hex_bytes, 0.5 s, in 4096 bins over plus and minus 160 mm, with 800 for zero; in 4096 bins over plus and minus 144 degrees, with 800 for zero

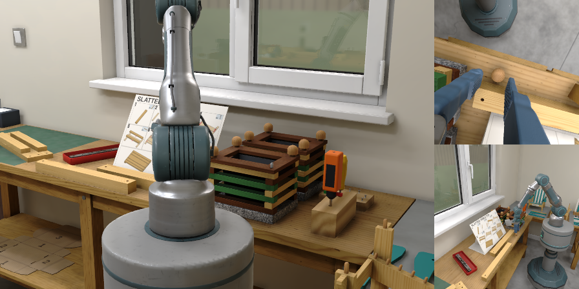R -119 585 1658, 0 100 -1, -84 1 54, 46. Base. Camera 647, 0 27 96, 100 0 0

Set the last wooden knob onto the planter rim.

8067F686E8008008007D5800800800
